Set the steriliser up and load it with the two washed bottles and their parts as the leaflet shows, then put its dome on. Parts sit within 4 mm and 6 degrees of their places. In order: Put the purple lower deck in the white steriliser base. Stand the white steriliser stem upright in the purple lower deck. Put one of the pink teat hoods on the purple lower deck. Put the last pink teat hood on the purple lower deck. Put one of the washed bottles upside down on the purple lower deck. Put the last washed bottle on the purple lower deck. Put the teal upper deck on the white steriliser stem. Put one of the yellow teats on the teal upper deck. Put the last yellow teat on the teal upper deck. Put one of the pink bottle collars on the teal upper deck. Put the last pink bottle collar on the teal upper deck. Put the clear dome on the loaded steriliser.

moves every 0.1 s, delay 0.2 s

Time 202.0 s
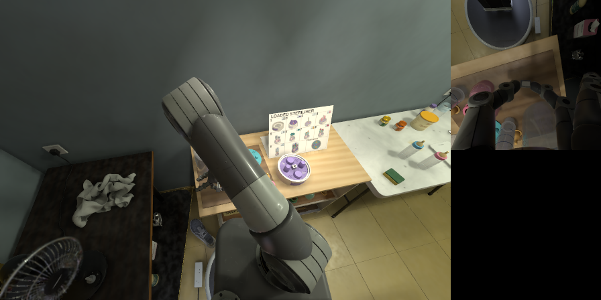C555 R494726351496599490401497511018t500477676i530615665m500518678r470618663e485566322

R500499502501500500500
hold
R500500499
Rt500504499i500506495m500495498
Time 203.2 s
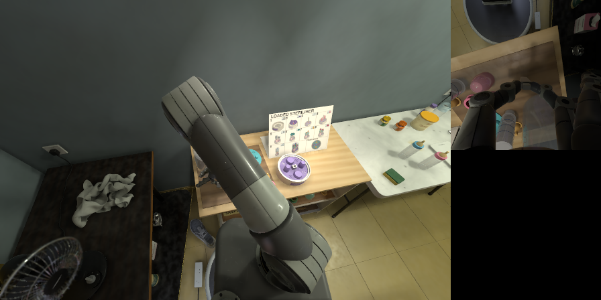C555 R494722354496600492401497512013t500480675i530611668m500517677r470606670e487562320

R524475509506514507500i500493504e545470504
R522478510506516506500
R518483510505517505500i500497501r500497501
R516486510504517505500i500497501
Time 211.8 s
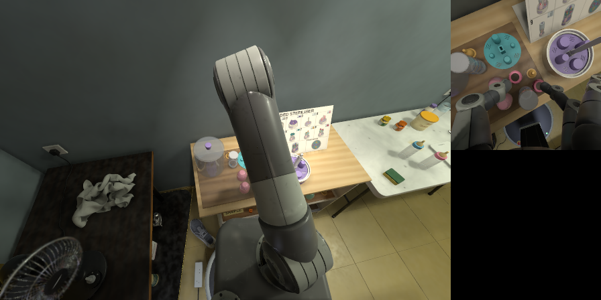C555 R547710372520591537593495463057t500459676i530623659m500539678r470624657e501556325

R467525477502513501500
R479533479502511501500e468531498
R490538484501508500500e479535509
R496533491500504500500e492529515
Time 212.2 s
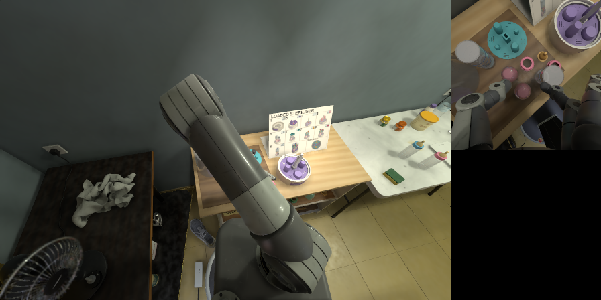C555 R531720363527590535582498443057t500459676i530622659m500539678r470624657e481568319

R498522496
R500511499500500501500
hold
hold
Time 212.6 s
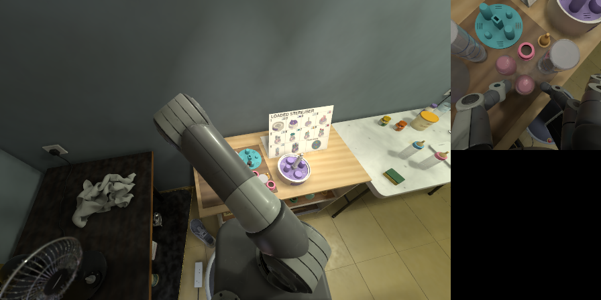C555 R529732359529589534579498439057t500459676i530622659m500539678r470624657e478578323

hold
hold
R500505500
R500511500
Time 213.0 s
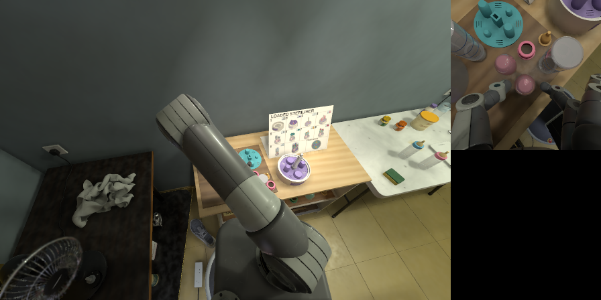C555 R529732359528590534579498439057t500459676i530622659m500539678r470624657e478577324

R500515500
R499516500
R500514500
R500509500
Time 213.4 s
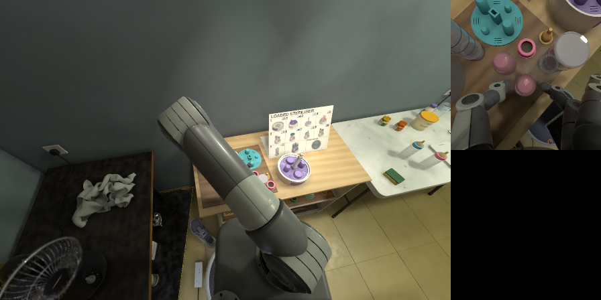C555 R529737359528590534579498439057t500459676i530622659m500539678r470624657e477583327

R500505500
hold
hold
hold
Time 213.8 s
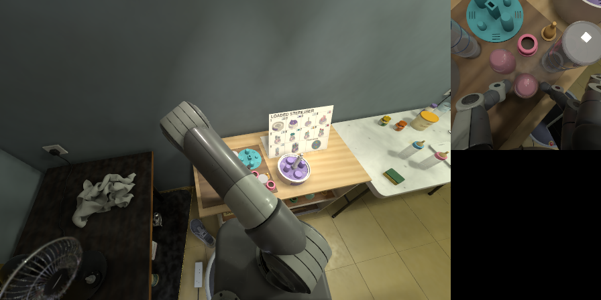C555 R529741359528590534579498439057t500459676i530622659m500539678r470624657e477586328

Rt500508500i500502498m500492500
Rt500512500m500488500
Rt500501500m500498500
Rt500504500i500502499m500494499r500499501
Rt500507498i500498502m500489497r500495504
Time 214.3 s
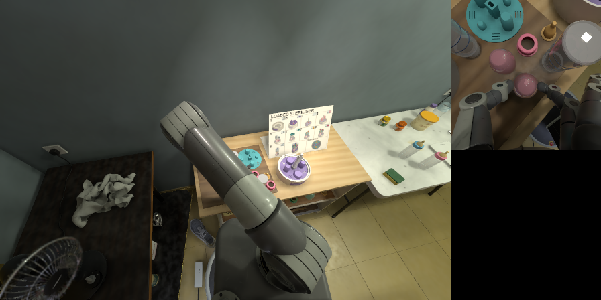C555 R529741359528590534579498439042t500466676i530621660m500532678r470624657e477586328

Rt500510498i500493505m500486497r500491508
Ri500492506
Rt500509498i500492506m500488497r500492506
R500497499i500492505r500492506
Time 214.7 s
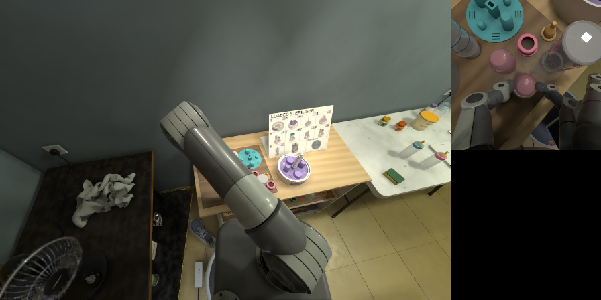C555 R529741359528590534579498439038t500468675i530616664m500528677r470617664e477586328

R500492499i500492505r500492505
R500486500i500492505r500494504
R501481500i500492505r500496502
R501481500i500492505r500495503
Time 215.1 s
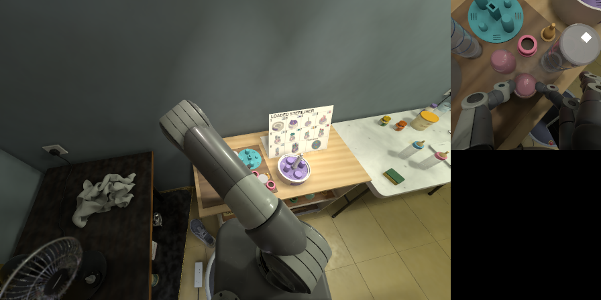C555 R528738359528590534579498439037t500468675i530606670m500529677r470607670e478582327

R500485500
R500491500r500495503
hold
hold
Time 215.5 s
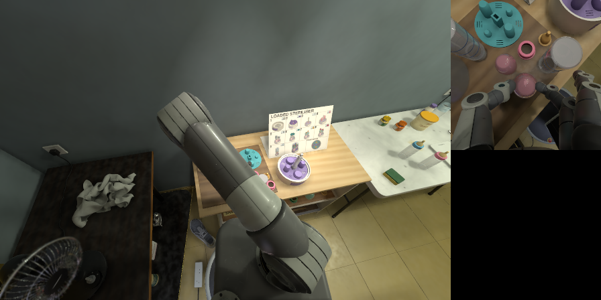C555 R529731359528590534579499439037t500468675i530599675m500529677r470602673e479576324

hold
R500492500
R501481501
R504470505
R508462510
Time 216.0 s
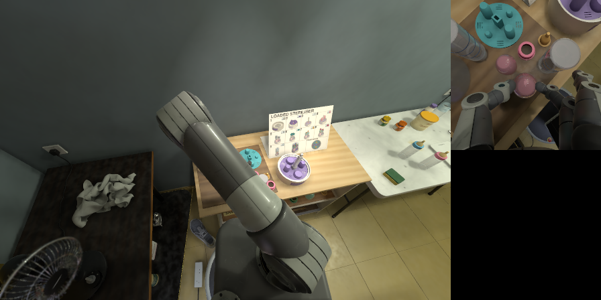C555 R529727359528590534579498439037t500468675i530598675m500529677r470600674e480572322

R514460518500499500500
R520462524500498500500
R528469528500498500500
R535477527500498500500
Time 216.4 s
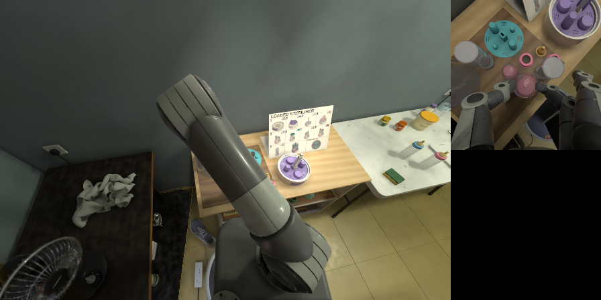C555 R533712365528590535580499440037t500468675i530598675m500529677r470600674e490556317

R543487519500498500500e539489516
R549494509500498500500e543493519
R550501499500498500500e547497521
R551506493500498500500
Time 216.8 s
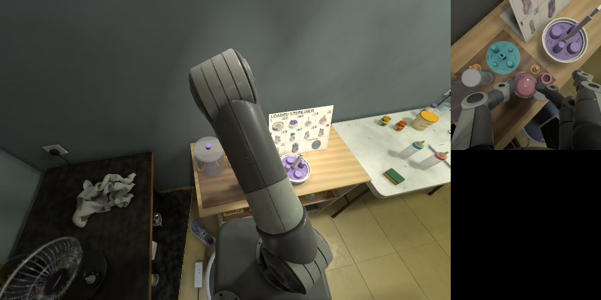C555 R550703375527590535582498443037t500468675i530598675m500529677r470600674e508550323

R551510491500498500500
R550512491500497500500
R549513493e548511517
R549514496501498500500e547513516
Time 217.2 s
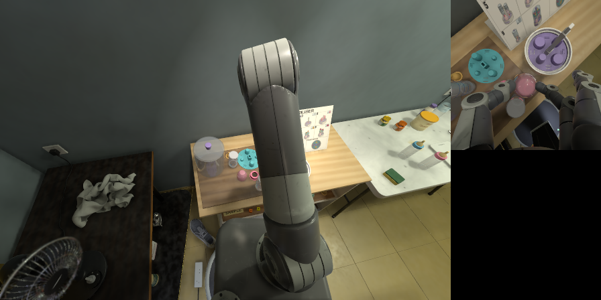C555 R572707372526590536584498445037t500468675i530598675m500529677r470600674e530552332

R548517501501498500500e547517515
R546520507500498501500e545520513
R542520510
R536517511
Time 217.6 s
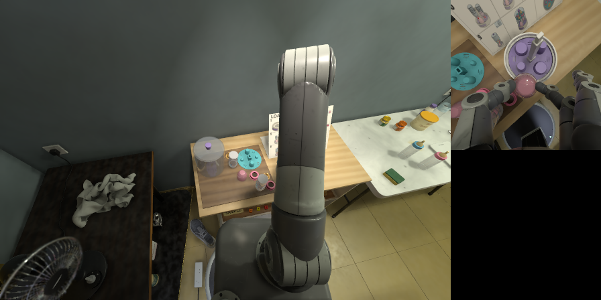C555 R594714372525589537586498448037t500468675i530598675m500529677r470600674e550559339

R526513509
R517508505
R508503502
hold
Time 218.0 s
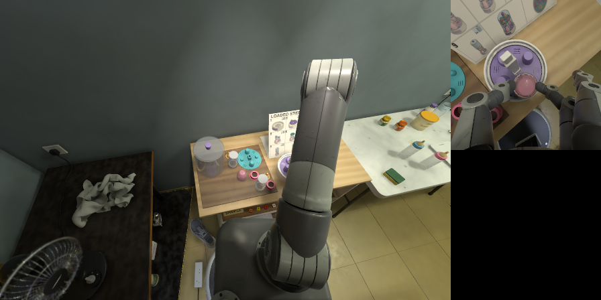C555 R608721376524590537586498449037t500468675i530598675m500529677r470600674e562565341

hold
R499505500
R498510500500500499500
R498513500
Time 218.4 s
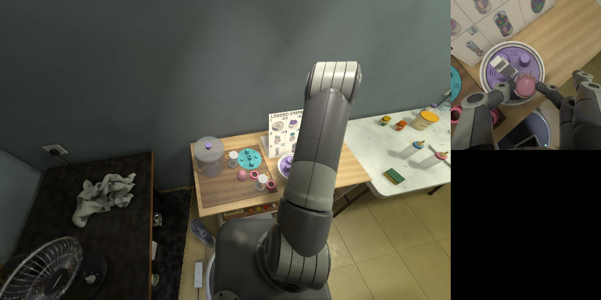C555 R609721376524590537586498449037t500468675i530598675m500529677r470600674e562567342

R499513500
R500511500
R500508500
R500504500
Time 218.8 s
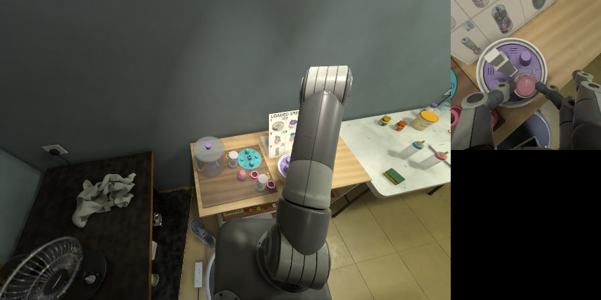C555 R609727376525589537586498449037t500468675i530598675m500529677r470600674e562572345

hold
R500500500
hold
Rt500506499m500490498
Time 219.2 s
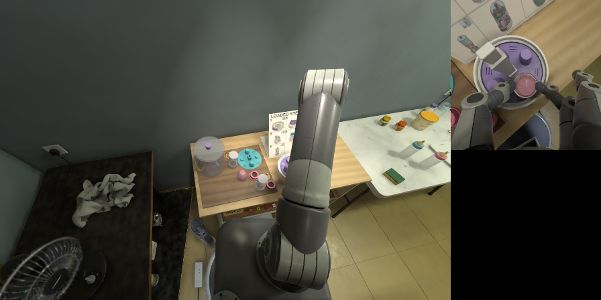C555 R609729376525589537586498449037t500468675i530598675m500529677r470600674e562573346

Rt500502499m500497499
R500499500t500499500m500501500
Rt500498500m500502500
Rt500497500m500503500
Rt500496500m500503500
Ri500505497m500503500r500504497
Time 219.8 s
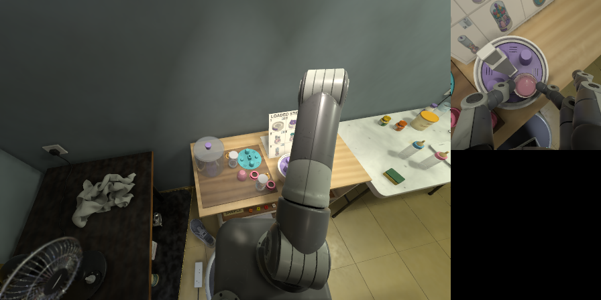C555 R609728376525589537586498449044t500465675i530598675m500532678r470600674e562573346

R500498500t500497500i500514491m500504500r500513492
R500491500i500515490r500518488e497492497
R498483499500499500500t500498500i500516489r500514490e496485492
R489477498500496500500i500513490r500510492e493477488
R479474495500492500500i500510492r500507494e489473485
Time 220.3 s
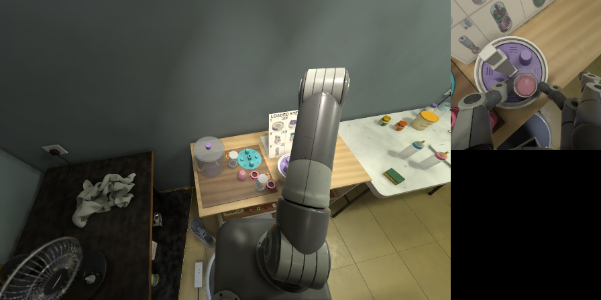C555 R609726376525589537586498449050t500462675i530612667m500536678r470615665e561569344

R467474494499488500500r500505495e485472484
R458477493499484500500r500503497e482474483
R455483495499482500500e482480486
R456491497498482501500e484486491
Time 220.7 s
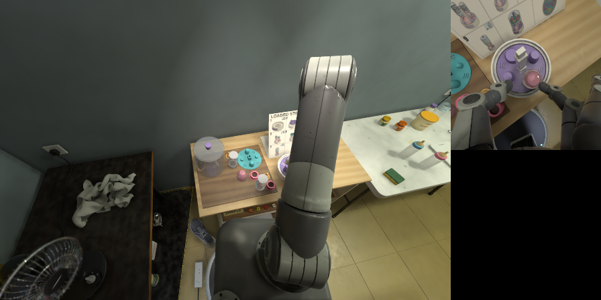C555 R597715374519590540592497462052t500462675i530624658m500536678r470623658e554558337

R457497499498482501500
R458500500499482501500
R458502500499482501500
R460505500499481500500
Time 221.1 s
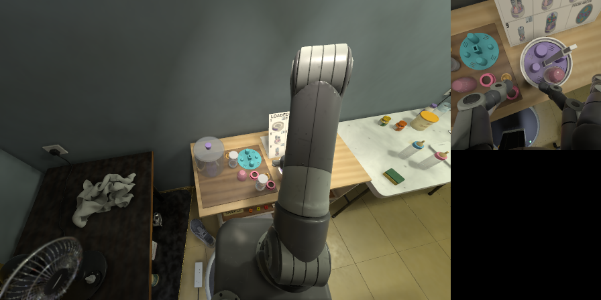C555 R578711373508590542599496489052t500461675i530624657m500536678r470624657e546554335

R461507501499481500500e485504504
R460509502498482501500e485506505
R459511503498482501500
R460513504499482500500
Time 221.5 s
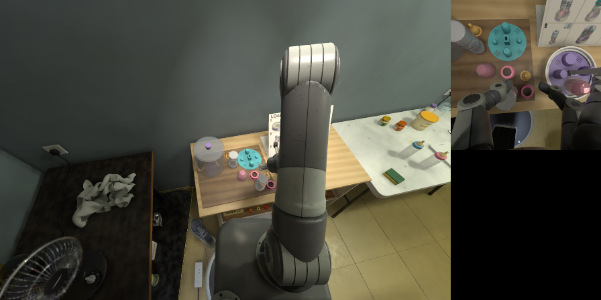C555 R559714373496591541598496518052t500461675i530624657m500536678r470624657e540555336

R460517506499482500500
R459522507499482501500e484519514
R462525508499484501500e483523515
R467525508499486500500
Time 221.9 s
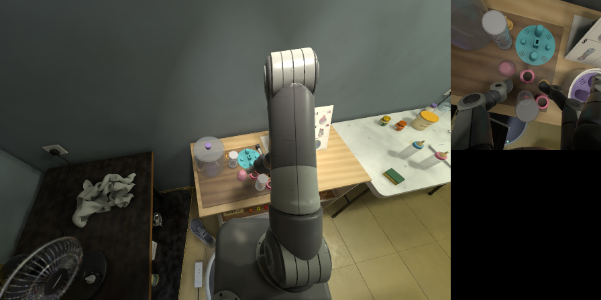C555 R541720375485592536590497544052t500461675i530624657m500536678r470624657e533561341

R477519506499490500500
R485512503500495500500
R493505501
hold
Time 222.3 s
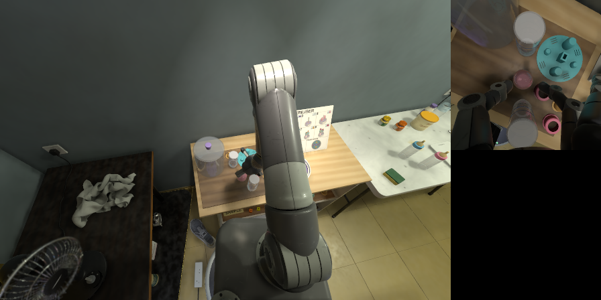C555 R528730378479593531580498560052t500461675i530624657m500536678r470624657e528569345

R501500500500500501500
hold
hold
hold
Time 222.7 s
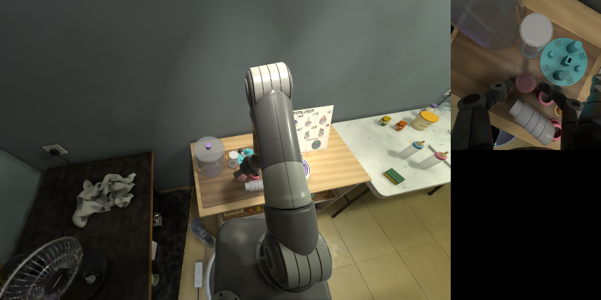C555 R527731378478592532580498560052t500461675i530624657m500536678r470624657e528570346

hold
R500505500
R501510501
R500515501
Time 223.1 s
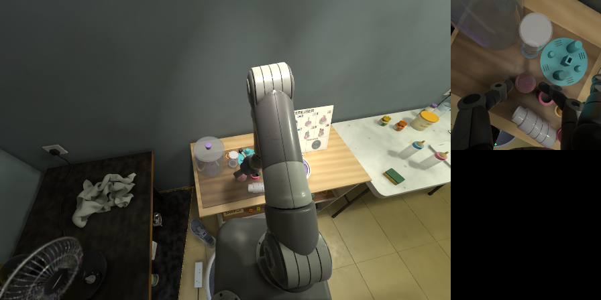C555 R527731378478592532580498560052t500461675i530624657m500536678r470624657e528571346

R500516501e493516508
R500513500e493514506
R500509500
R501505500
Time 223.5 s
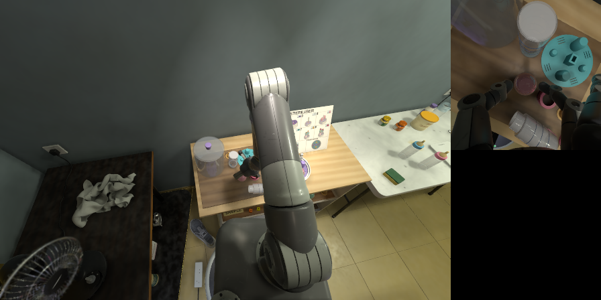C555 R527738379478592531580499561052t500461675i530624657m500536678r470624657e526577349

hold
hold
hold
Rt500508500m500492500
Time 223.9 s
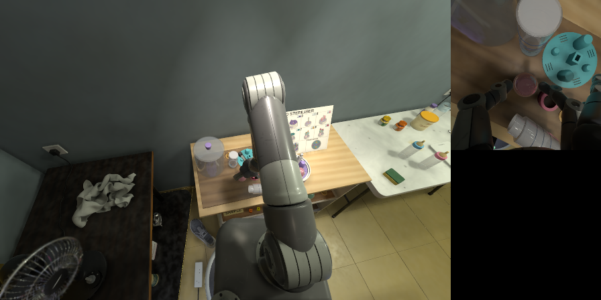C555 R527739379478592532580498560052t500461675i530624657m500536678r470624657e526579350

Rt500511500m500488500
Rt500501500m500499500
Rt500504500i500498502m500495499r500498502
Rt500506499i500493506m500491498r500493505
Rm500490498r500492506
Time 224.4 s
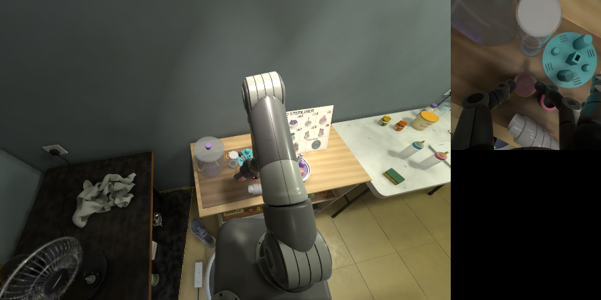C555 R527739379478592532580498560039t500467676i530624657m500530678r470624657e526578350

Rt500506499i500492506r500492506
Ri500492506m500492498r500492505
R500497500i500492506r500492505
R500492500i500492505r500492505
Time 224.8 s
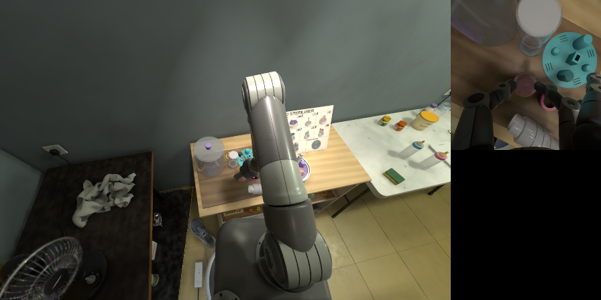C555 R527739379478592532580498560034t500470676i530616664m500527678r470615664e526578350

R500486500i500492505r500494504
R500481500i500492505r500494504
R500481499i500492504r500494504
R500485500i500495503r500494504
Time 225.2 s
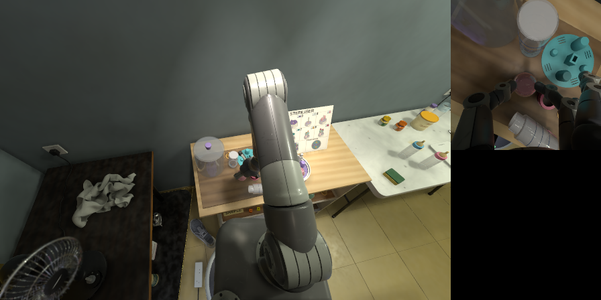C555 R527735379478592532580498560034t500470676i530606671m500527678r470606670e528573347

R500491500i500497502r500493504
Ri500497501r500493503
Ri500499500
hold
